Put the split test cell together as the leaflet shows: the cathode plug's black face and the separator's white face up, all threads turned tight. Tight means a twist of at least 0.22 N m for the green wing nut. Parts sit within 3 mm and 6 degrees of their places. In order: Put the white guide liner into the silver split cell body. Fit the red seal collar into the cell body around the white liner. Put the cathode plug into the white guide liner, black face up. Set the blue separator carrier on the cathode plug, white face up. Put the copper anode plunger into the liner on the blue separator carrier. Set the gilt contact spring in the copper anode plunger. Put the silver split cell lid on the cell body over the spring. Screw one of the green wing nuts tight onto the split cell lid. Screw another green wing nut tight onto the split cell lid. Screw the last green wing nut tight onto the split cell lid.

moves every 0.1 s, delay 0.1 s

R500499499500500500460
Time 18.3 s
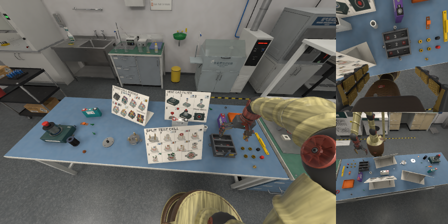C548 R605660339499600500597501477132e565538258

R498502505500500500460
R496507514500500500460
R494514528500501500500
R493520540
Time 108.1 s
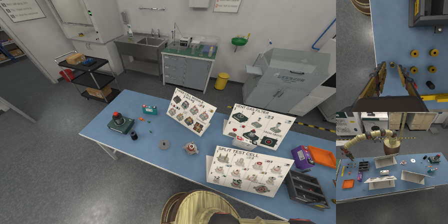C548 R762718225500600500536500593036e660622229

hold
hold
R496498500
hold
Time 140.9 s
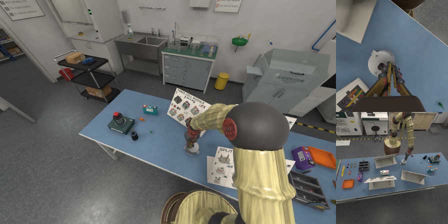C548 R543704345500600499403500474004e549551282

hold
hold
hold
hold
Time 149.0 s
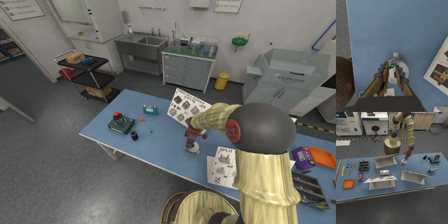C548 R543701345500600500518500598019e549549280

R501499498500439500500
R501498499500439500500
R501498499500439500500
R501498499500440500500
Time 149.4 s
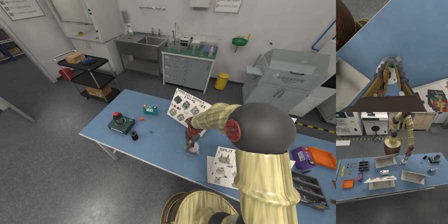C548 R543701345500600500439500579019e549549280

R500499498500440500500
R500501499500450500500
R501505499500468500500
R501507499500485500481
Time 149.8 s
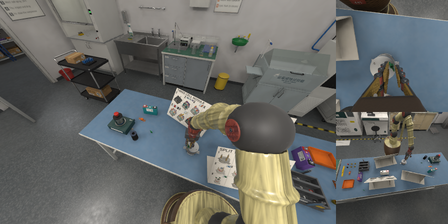C548 R543701345500600500401500516019e549549280

R501506498
R500502499501500500500
R501500498500503500500
R501499498500503500500
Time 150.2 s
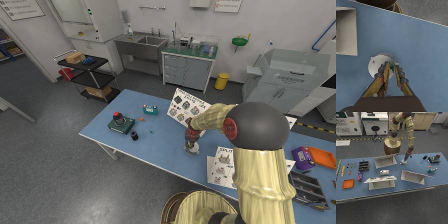C548 R543704345500600500400500509015e549550282

R500498499500503500500
R501499499500504500500
R500499499500504500500
R500499499500515500500
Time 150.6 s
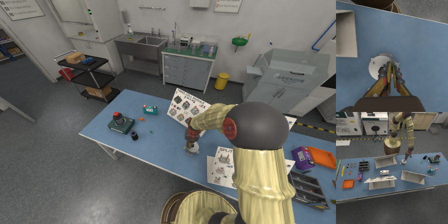C548 R543704345500600500401500514003e549551282

R500499499500536501500
R500498499501553501500
R500498499501560500500
R500498499500561500500
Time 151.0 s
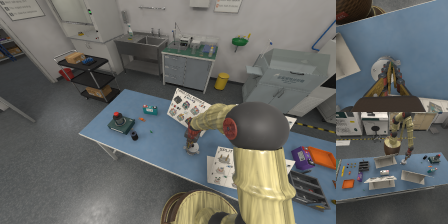C548 R543704345500600500415500553003e549551282

R500498499500561500500
R500498499501561500500
R501498499501561500500
R501498499501561501500
